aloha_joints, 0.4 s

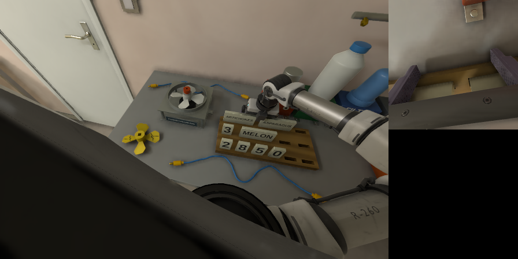R joints 58 101 -100 112 -91 67 39, 747 -16 22, 21 6 -98, 26 -97 -1, 110. Torso joints 635. Base. Camera 236 32 556, 52 26 -82, 44 -90 0
[1.018, 1.767, -1.746, 1.953, -1.587, 1.162, 0.689, 1.00, 0.635, 0.000, 0.000, 0.000]

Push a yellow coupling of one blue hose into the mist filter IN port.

[0.966, 1.782, -1.731, 1.899, -1.572, 1.183, 0.771, 0.64, 0.635, 0.000, 0.000, 0.000]
